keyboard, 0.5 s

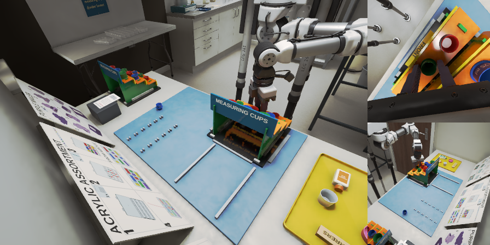R 263 461 576, 10 99 1, 13 0 -99, 37. Base. Camera 554, -6 66 75, 100 9 0

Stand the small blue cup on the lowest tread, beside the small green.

> a5 r35 w1
